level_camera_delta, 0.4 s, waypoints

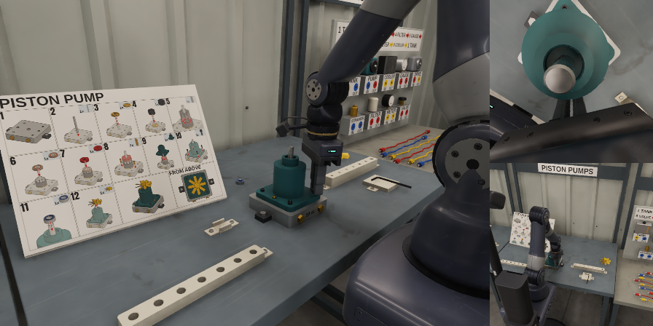R 168 297 653, 0 100 0, -17 0 99, 8. Base. Camera 352, 0 34 94, 100 -1 0

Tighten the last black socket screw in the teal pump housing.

R498500498500590500492 B500500500
